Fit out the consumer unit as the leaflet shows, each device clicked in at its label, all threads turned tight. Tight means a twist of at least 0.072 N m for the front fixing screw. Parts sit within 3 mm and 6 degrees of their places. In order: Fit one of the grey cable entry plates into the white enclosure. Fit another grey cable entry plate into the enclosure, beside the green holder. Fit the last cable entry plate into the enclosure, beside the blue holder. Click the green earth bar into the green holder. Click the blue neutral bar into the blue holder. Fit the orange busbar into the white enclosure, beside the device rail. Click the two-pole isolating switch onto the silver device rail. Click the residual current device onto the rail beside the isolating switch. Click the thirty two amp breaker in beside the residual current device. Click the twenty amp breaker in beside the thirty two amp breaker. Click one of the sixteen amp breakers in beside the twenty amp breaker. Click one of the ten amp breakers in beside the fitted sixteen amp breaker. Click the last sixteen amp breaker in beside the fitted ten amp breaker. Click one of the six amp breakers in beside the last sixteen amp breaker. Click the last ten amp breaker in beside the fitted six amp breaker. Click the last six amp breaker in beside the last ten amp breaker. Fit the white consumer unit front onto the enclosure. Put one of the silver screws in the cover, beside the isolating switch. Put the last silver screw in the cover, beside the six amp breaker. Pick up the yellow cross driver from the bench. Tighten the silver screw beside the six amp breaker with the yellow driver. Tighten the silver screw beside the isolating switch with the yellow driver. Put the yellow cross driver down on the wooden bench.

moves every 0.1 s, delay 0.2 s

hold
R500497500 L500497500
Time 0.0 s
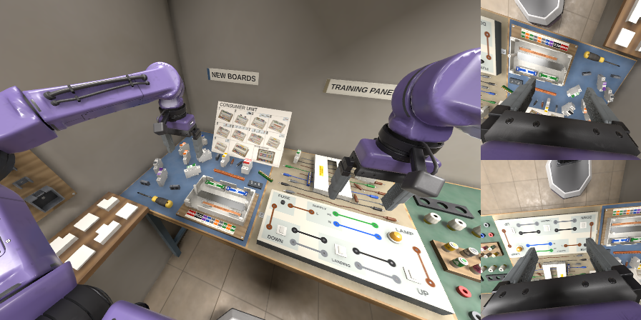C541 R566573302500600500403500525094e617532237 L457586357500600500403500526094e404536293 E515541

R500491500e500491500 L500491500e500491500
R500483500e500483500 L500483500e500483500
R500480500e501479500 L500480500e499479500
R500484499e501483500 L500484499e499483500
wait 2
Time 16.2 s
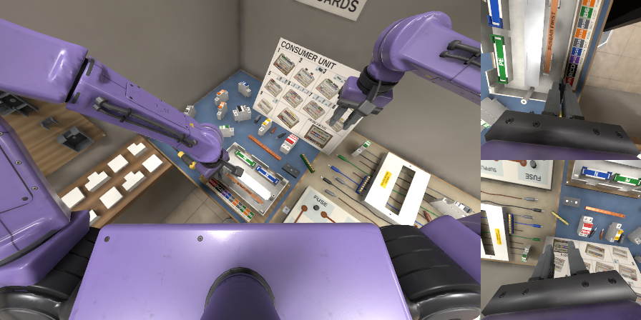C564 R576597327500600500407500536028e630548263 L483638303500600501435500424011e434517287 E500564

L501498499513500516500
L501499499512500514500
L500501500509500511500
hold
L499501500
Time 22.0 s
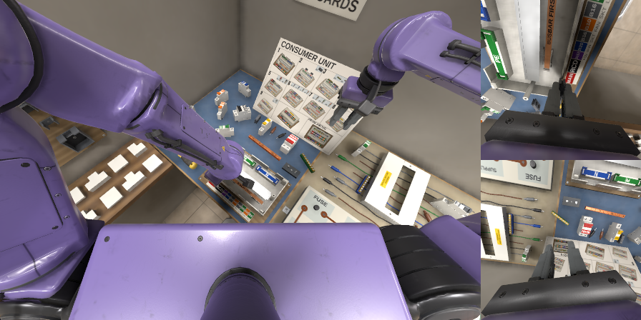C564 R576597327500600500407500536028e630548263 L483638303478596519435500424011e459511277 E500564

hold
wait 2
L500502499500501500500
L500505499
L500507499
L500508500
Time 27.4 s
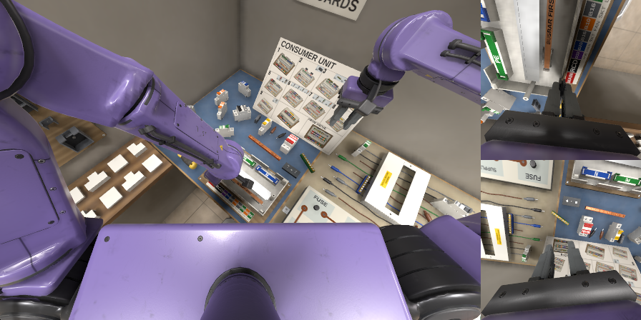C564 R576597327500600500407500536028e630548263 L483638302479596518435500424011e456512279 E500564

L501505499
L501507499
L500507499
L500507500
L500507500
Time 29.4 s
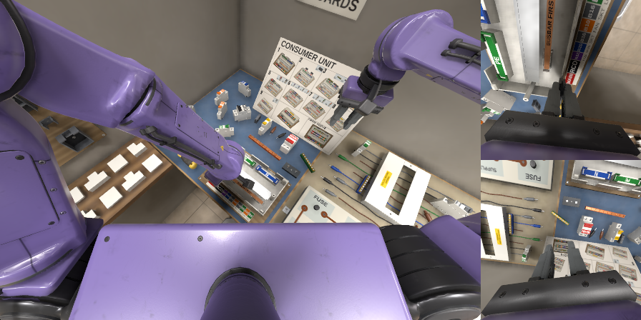C564 R576597327500600500407500536028e630548263 L483638302479596519435500424011e457512279 E500564

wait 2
L499501500
L498503502
L498505502
L499506502
L499506501
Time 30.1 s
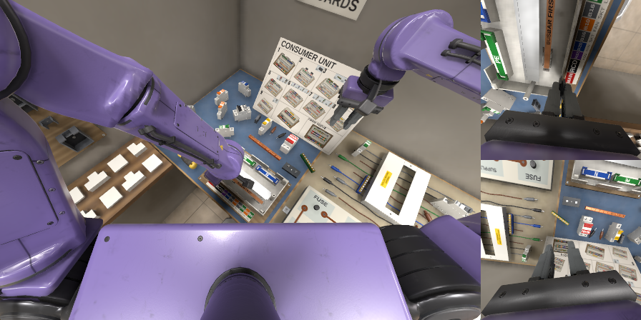C564 R576597327500600500407500536028e630548263 L483639303479596518435500424011e457512279 E500564

L500506500
L500506500
L500507500
L500507500
L500500500
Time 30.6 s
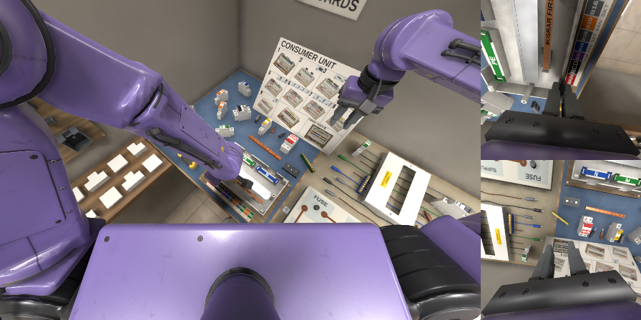C564 R576597327500600500407500536028e630548263 L483641303478596518435500424011e459513280 E500564

hold
hold
hold
hold
hold
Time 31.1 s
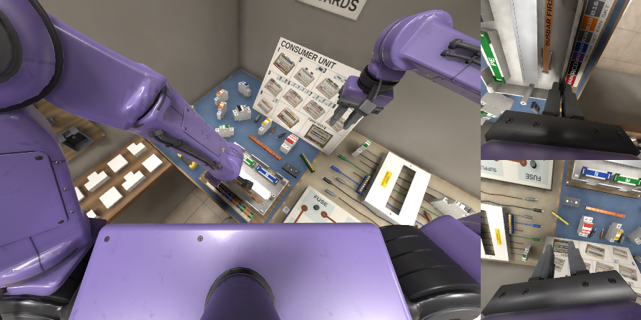C564 R576597327500600500407500536028e630548263 L483641303479596518435500424011e459513280 E500564

L499494500
L499489500
L500488500
hold
hold
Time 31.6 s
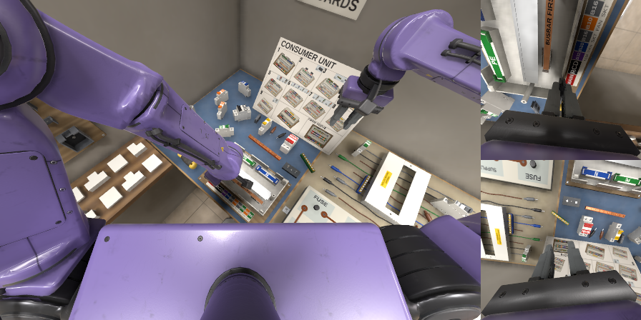C564 R576597327500600500407500536028e630548263 L482639303479596518435500424011e457512279 E500564

hold
hold
hold
hold
L499500500497500496500
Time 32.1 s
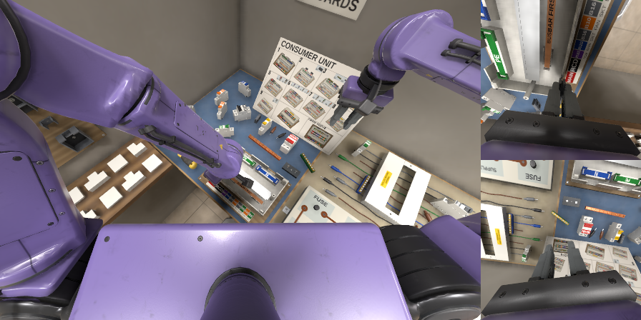C564 R576597327500600500407500536028e630548263 L483638303479596518435500424011e457512279 E500564

L499500500493500491500
L499499500490500488500
L498499501488499486500
L499499501489500487500e447514519
L499498501490500489500
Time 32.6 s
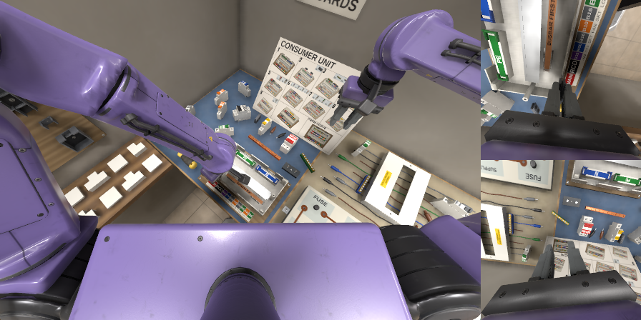C564 R576597327500600500407500536028e630548263 L483638303489599509435500424011e445513283 E500564

L500499500494500493500
hold
hold
hold
hold
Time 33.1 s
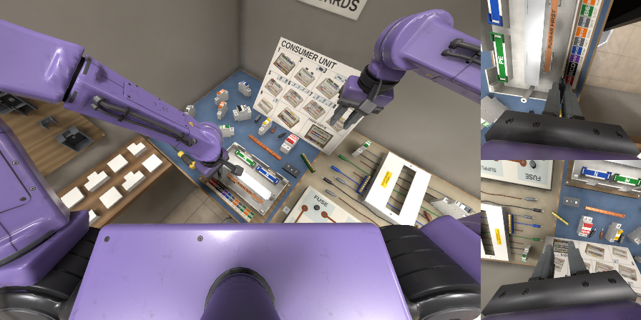C564 R576597327500600500407500536028e630548263 L482637303500600501435500424011e432517287 E500564

hold
hold
L500501500
L500503499
L501505499499500499500
L500506499
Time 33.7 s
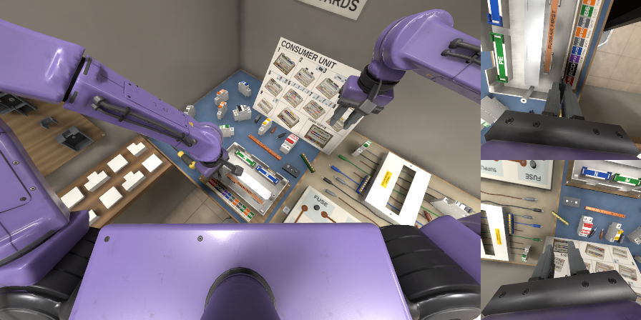C564 R576597327500600500407500536028e630548263 L482638303499600501435500424011e433517288 E500564

L500506500
L500507500
L500507500
L500507500
L500507500
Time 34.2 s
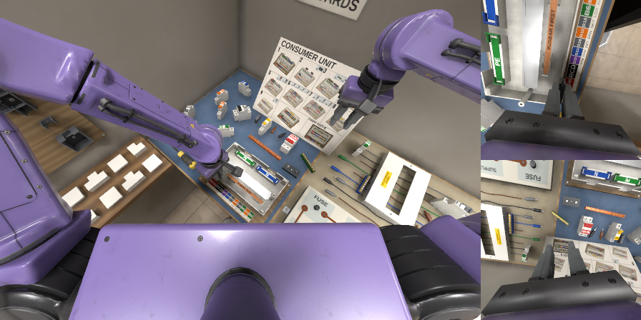C564 R576597327500600500407500536028e630548263 L483640303500600500435500424011e434518289 E500564

L500507500
L500507500
L500507500
L500507500e504503504
L500507500e504504505
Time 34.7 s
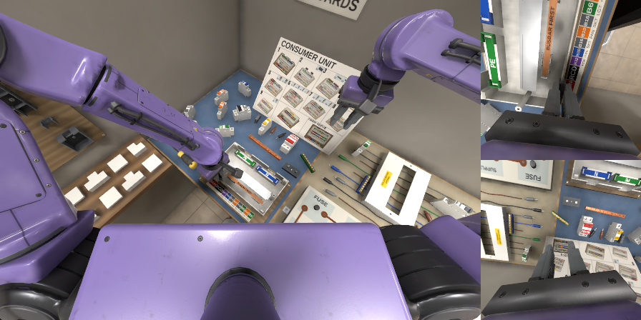C564 R576597327500600500407500536028e630548263 L483643303500600500435500424011e437519290 E500564

L500507500e504504504
L500507500e505503504
L500505500e505502502
L500503500e503501502
L500500500
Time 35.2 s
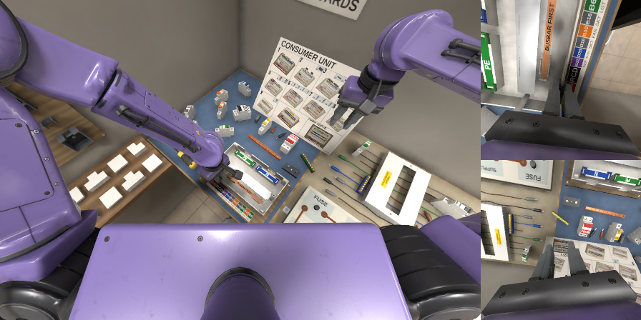C564 R576597327500600500407500536028e630548263 L483646303500600500435500424011e438520292 E500564

hold
hold
hold
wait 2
L500500500500500500510
L500500500500501500508
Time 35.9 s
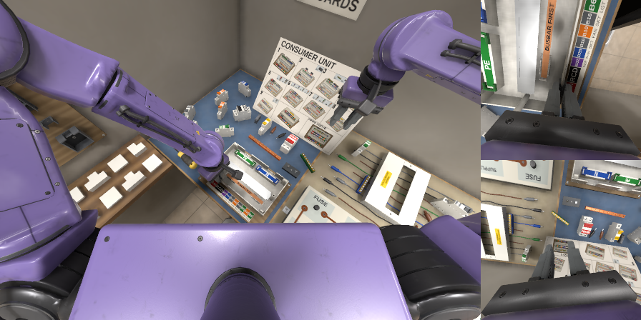C564 R576597327500600500407500536028e630548263 L483646303500600500435500424011e438520292 E500564

hold
hold
L499495500
L499484500
L500469500
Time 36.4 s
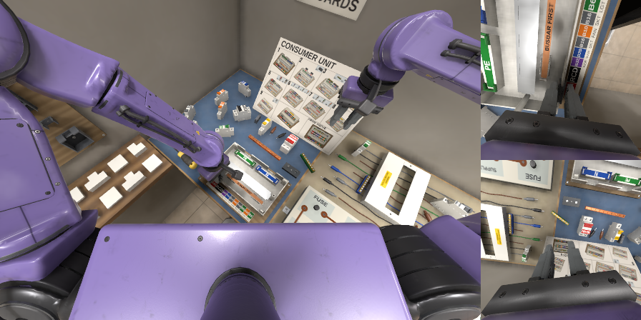C564 R576597327500600500407500536028e630548263 L483646303500600500434500424019e438520292 E500564

L500454500500499500500e468484475
L496448508500497500503e462486473
L487452524500492500500e461493477
L478464542500486500500e467500487
L471480557500482501500e476507499
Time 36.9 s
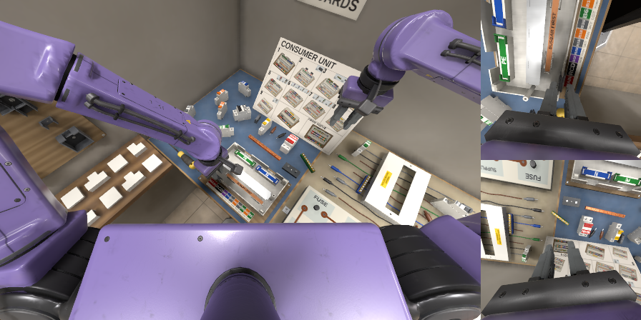C564 R576597327500600500407500536028e630548263 L482631304500600500436501423022e426515283 E500564

L468492564500480501505e484512508
L467500566500479501500e491515514
L468509562500480500500e496517518
L471522555500482500500e502521524
L477536542501486501500e506524527
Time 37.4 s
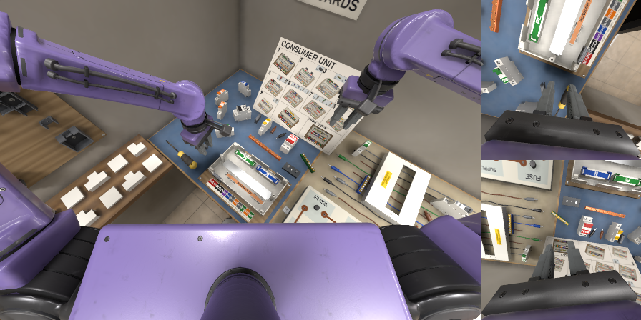C564 R576597327500600500407500536028e630548263 L471624327500600500457500410027e418519285 E500564

L485547528501491501500
L493549515
L498542506
L500530501
hold
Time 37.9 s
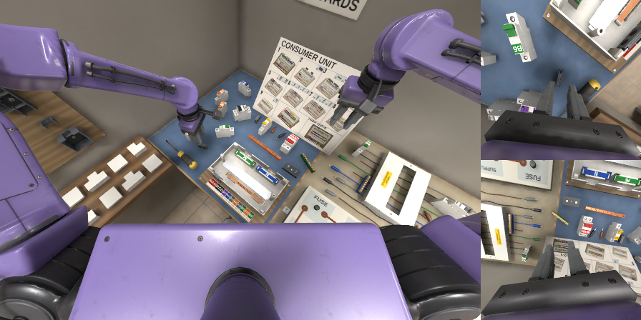C564 R576597327500600500407500536028e630548263 L463639341500600500472499404027e422529296 E500564

hold
hold
hold
L500500500
hold
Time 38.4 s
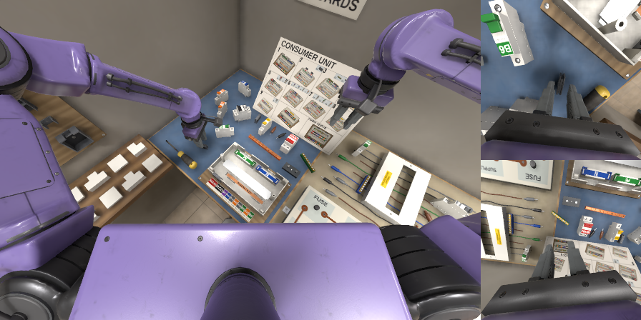C564 R576597327500600500407500536028e630548263 L463645342500600500472500404027e423531298 E500564

hold
L499507500500501500500
L498514501500502500500
L497518501e499512508
L498517501
L499511500
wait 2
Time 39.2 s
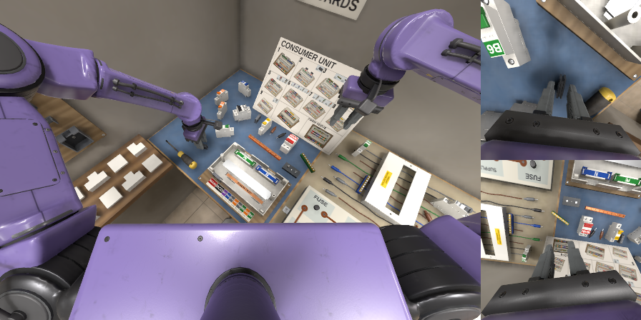C564 R576597327500600500407500536028e630548263 L462650342500600500471500404027e423534300 E500564

hold
L500500500500501500473
L500500500
hold
hold
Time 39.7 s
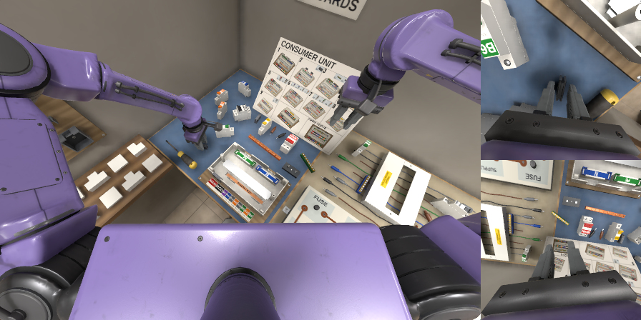C564 R576597327500600500407500536028e630548263 L462651342500600500470500405013e423535300 E500564

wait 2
L500490500
L500478500
L500461500
L502450498e488476478
L507442492e489473474
